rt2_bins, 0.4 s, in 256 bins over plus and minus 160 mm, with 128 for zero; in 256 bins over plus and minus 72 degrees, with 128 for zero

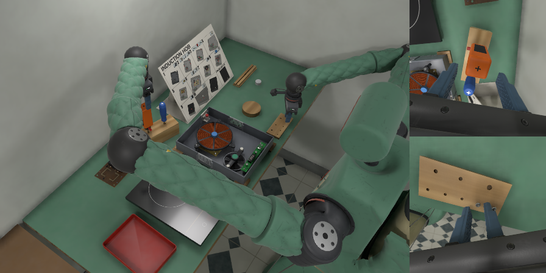R 488 -393 47, 0 0 -100, 59 -81 0, 21. L 896 98 253, 0 0 -100, 98 -21 0, 64. Base. Camera 1 787 1289, 42 -51 -75, -76 -64 0

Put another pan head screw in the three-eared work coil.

0 129 128 124 128 128 128 206 128 128 128 128 128 128 107 128 128 128
